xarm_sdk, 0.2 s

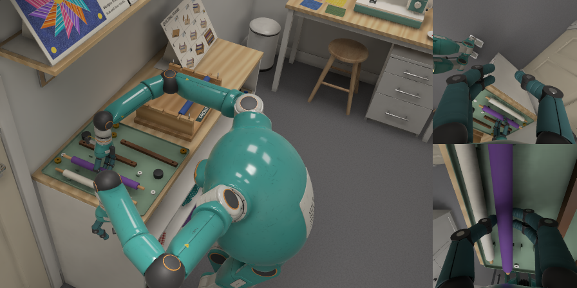R 559 -18 49, 2 14 -99, -17 -98 -14, 22, tips 0 -20 145, 12 19 147, -12 19 146. L 348 340 217, 0 0 -100, 87 50 -1, 33, tips 0 26 145, 12 -25 146, -12 -25 146. Base. Camera -52 1061 1403, 12 -70 -70, -96 -25 8
right.set_servo_cartesian([559.2, -18.5, 48.5, -172.0, 0.1, -9.6])
right.set_gripper_position(145)
right.move_thumb(0.0, -19.9, 145.1)
right.move_index(11.5, 18.8, 146.7)
right.move_middle(-11.5, 18.8, 146.3)
left.set_servo_cartesian([348.4, 339.9, 217.4, -179.7, -0.1, 119.8])
left.set_gripper_position(225)
left.move_thumb(0.0, 25.9, 145.2)
left.move_index(11.5, -24.6, 146.3)
left.move_middle(-11.5, -24.6, 146.3)
base.move(0.0, 0.0, 0.0)

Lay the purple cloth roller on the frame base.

right.set_servo_cartesian([558.2, -21.3, 98.5, -172.0, 0.1, -10.1])
right.set_gripper_position(47)
right.move_thumb(0.0, 5.6, 132.9)
right.move_index(11.5, -2.1, 138.7)
right.move_middle(-11.5, -1.1, 138.4)
left.set_servo_cartesian([347.9, 339.8, 217.4, -179.7, 0.0, 119.8])
left.set_gripper_position(230)
left.move_thumb(0.0, 26.2, 145.3)
left.move_index(11.5, -25.2, 146.1)
left.move_middle(-11.5, -25.2, 146.1)
base.move(-0.1, -0.1, 0.0)
